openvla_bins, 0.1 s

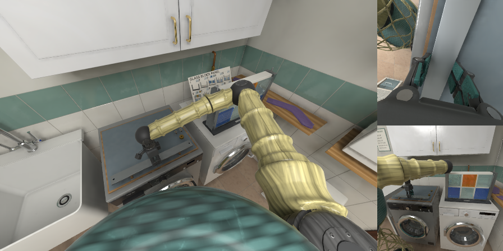R -200 198 749, 0 67 75, -50 -65 58, 50. Base. Head -8 48. Camera 1588, 0 -67 -75

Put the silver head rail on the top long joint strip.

132 119 121 128 128 128 92 128 128 128 128 128
